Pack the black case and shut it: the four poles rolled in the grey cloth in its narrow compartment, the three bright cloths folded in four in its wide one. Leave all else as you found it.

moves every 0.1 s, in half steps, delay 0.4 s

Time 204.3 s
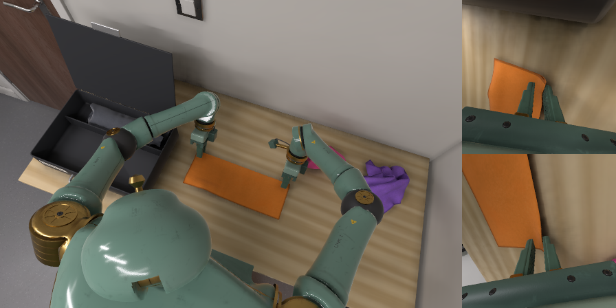C566 R546758338486592463533539586016e575677295 L473759367486592463533540586017e422698346

R508436518513500496504 L506436519513500496504
R503426509520500491500 L503426509519500494500
R499422503522500490503 L501424502523500492503
R498424501523500492500 L500424500522500490500
R500436500519500494500 L500436500516500492500e472476510
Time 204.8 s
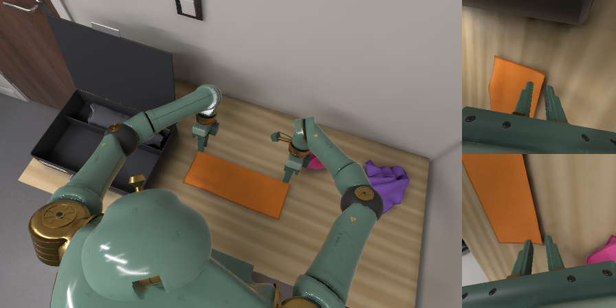C566 R548752343487593465533537586022e575673297 L474752371487593465533537587022e423694348

R500456500513500496500 L500456500511500496500e482486504
R499476498506500498500 L498476501506500498500
R499490498 L497490499
R500498500500500500504 L499498498500500500505
hold
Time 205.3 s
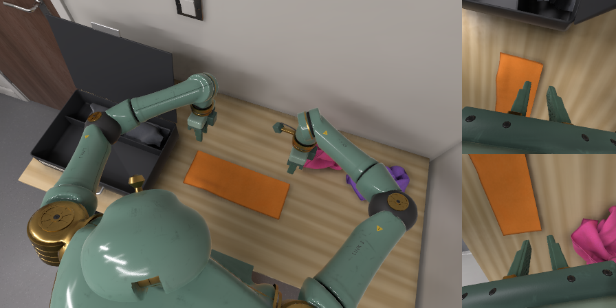C566 R549731344494599486536515592029e585659289 L475732373494599485535516592029e413686352

R499500498500500500497 L501500497500500500497
hold
hold
L500498500
hold
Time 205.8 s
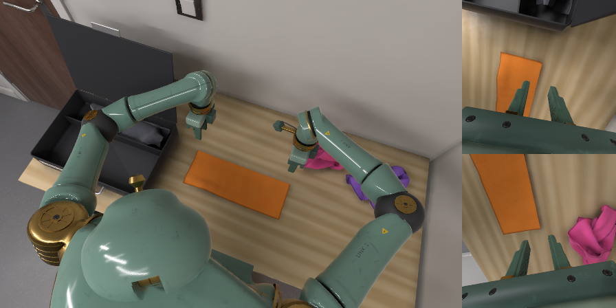C566 R549729344495599487536514592033e586659288 L475730373494599487536514592034e412685353

hold
R502498499 L503500495500496500500
L508502491500490500504
R506498500502500499500 L514502485502482499500
R509498501 L519502481504476501500
R513498500504500499500 L521504476504470501500
R515498501503500497500 L525506473503466501500
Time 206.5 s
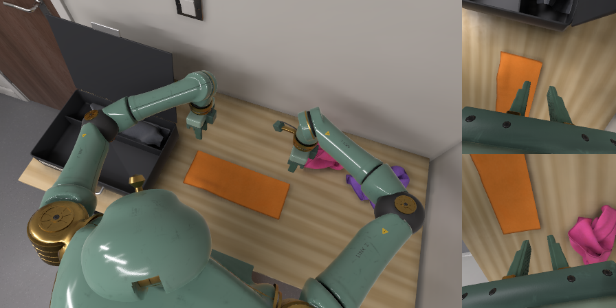C566 R549729344495599487536514592030e586659288 L475730372495599487534514593031e412685353

R518498503503500497500 L525506473503466501500
R520498502506500498500 L525506475503468501500
R522496501508500497500 L527504472504468499500
R522496503508500497500 L527504472504466501500
R522498503506500498500 L525506473503466501500
